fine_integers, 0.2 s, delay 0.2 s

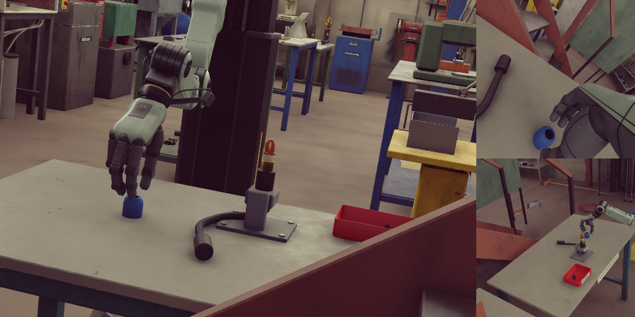R 807 213 61, 0 0 -100, 100 0 0, 49, tips 20 22 149, 30 90 150, 8 90 149, -13 48 80. Camera 2093 900 458, -91 -35 -21, -38 92 13
80658,21346,6149,22202,22204,-12,4901,1967,2204,14876,3036,9001,15015,781,9030,14950,-1348,4807,8009

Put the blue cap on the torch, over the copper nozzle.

81276,21462,2748,20794,23536,-74,3468,1974,2923,14877,3035,8049,15016,780,8447,14949,-1348,4809,8036
